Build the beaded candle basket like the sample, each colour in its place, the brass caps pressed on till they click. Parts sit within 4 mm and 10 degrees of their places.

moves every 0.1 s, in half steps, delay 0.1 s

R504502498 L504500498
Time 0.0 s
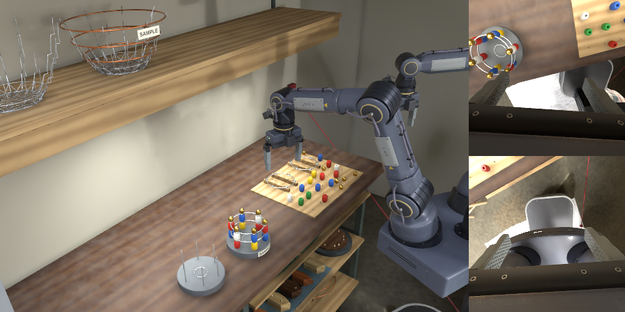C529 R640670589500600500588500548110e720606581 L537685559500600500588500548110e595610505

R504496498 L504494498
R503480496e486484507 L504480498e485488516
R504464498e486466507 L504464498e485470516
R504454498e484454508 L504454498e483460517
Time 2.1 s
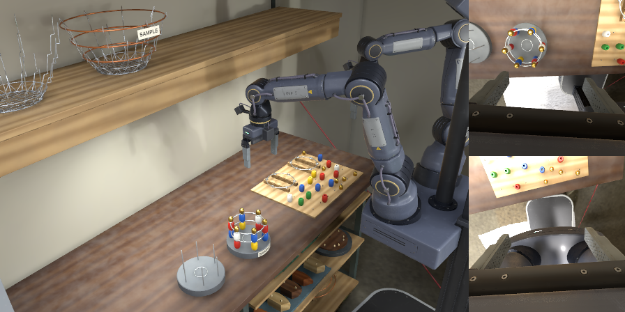C529 R609659602501600500573500568110e689594613 L516673547501600500573500568110e587598509

hold
R506500497
hold
hold
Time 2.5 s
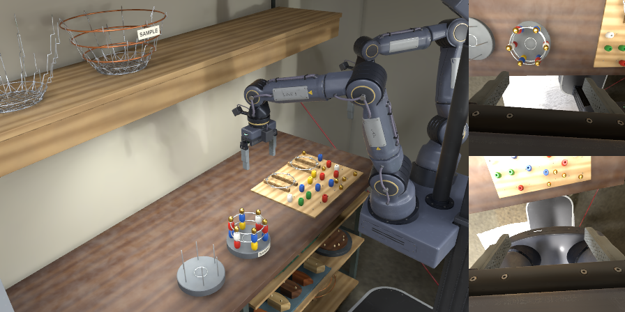C529 R609658601500600500572500569110e687594614 L516673546500600500572500569110e587598509

hold
hold
hold
hold
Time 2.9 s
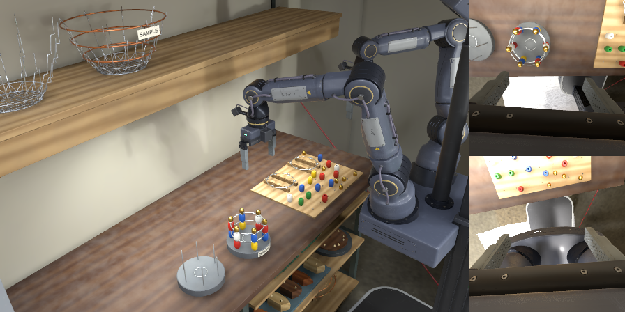C529 R608658602500600500572500569110e687594614 L516673546500600500572500569110e587598509

hold
R518502511 L512510512500498502460
R535502526 L525520526500498502460
R561502546 L543534547503496504460
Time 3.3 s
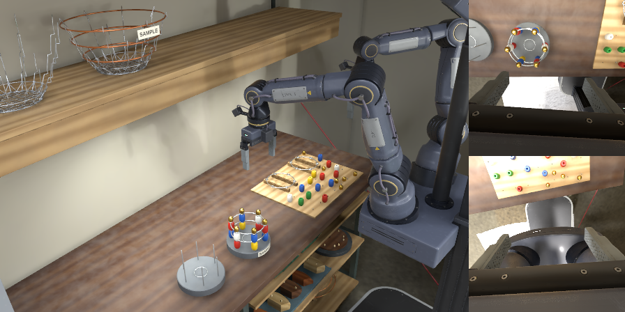C529 R611659604500600500572500569110e691594615 L518675549500600500572500570110e587598509

R578500561 L556544563503494504500
R590500569 L564552574505492505460
R592500571 L565552576505492505460
R592502571 L565552576505492505464
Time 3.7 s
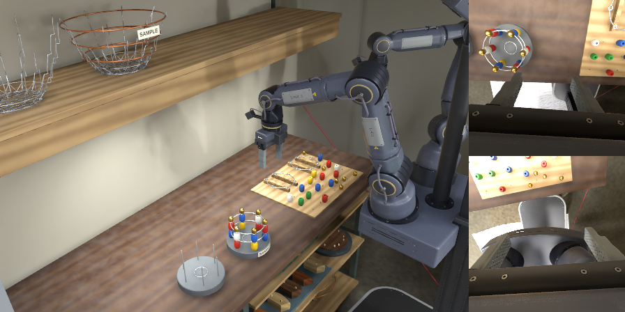C529 R628658618500600500572500569110e709596614 L529685563496600503568501573057e588598510

R590502569 L565552576503492504500
R590500569 L565552576505492505500
R590500571 L565552576505492505500
R590500571 L565552576505492505500
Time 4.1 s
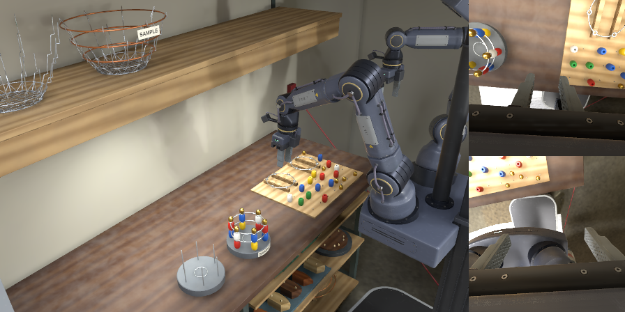C529 R646658633500600499572501569110e724600608 L542696579492600505564501577036e584598516

R590500569 L563552576505492503500
R590500571 L563552576505492503500
R588502569 L562550574505492505500
R590502571 L565552576505492505500
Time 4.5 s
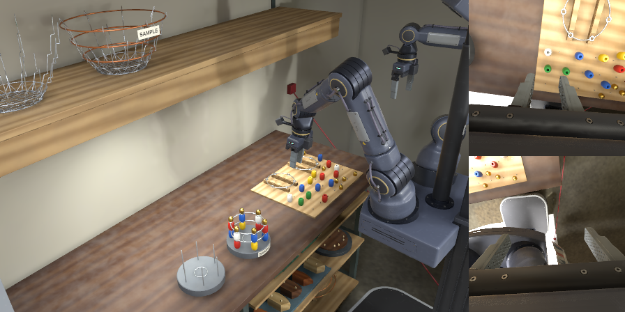C529 R664658648500600499572501569110e732603601 L555706595489599507559501580036e580600529

R587500568 L564552574505492505500
R578500559e487494506 L562552574505492505500
R561500548 L562552574505490505500
R543500533 L563554576505490505500
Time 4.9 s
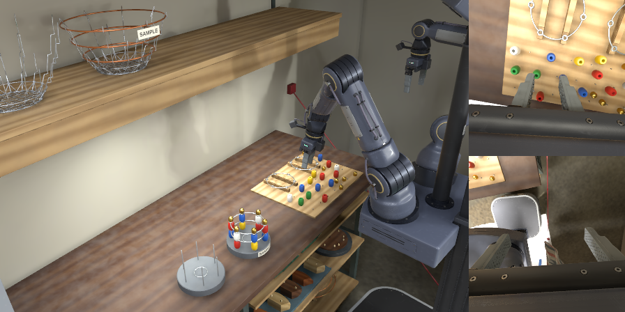C529 R680658660500600499572501569110e734604598 L568717611485598509554501584036e581604548

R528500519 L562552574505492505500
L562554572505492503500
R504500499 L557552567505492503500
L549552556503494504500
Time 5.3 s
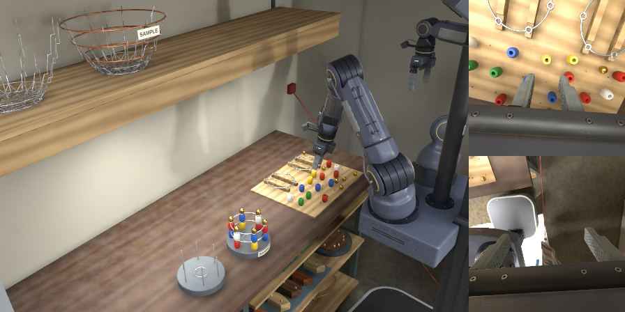C529 R684658663500600500572500569110e733604598 L580728627481598510549500587036e588610568

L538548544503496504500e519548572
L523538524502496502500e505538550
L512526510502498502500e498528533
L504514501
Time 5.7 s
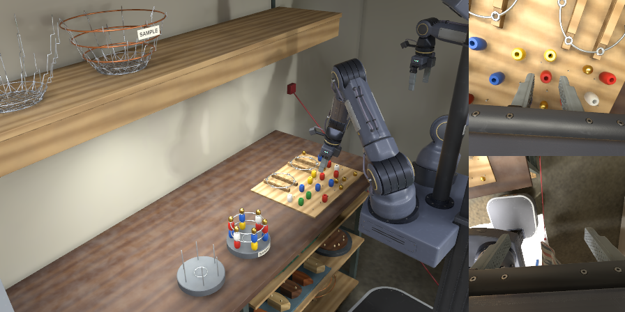C529 R684658663500600500572500569110e733604598 L586736634479597510547500588036e593616578

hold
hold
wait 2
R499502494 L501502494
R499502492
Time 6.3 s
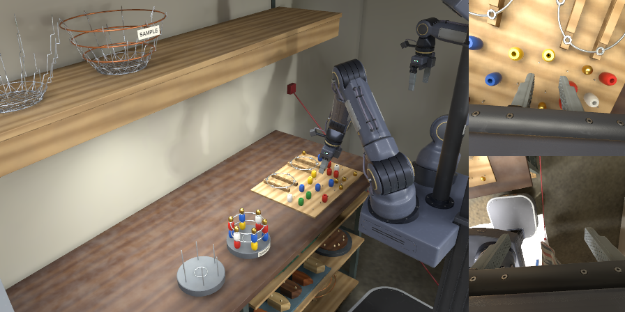C529 R684658663500600500573500569110e733604598 L586736634479597511547500588036e594616579

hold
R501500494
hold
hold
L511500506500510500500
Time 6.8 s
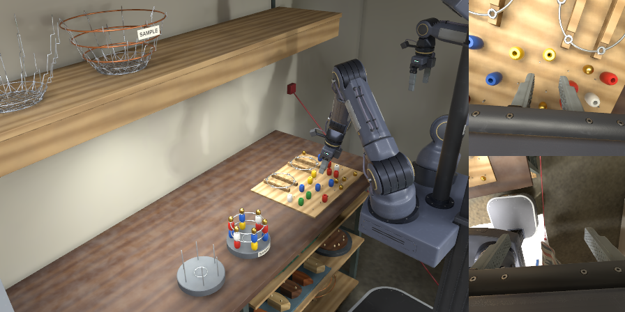C529 R684659663500600500572500569110e733604598 L586737633479597511547500588036e594616579

L524500518502520500500
L536502528502530500500
L538502532500534500500
L531502527500526500500
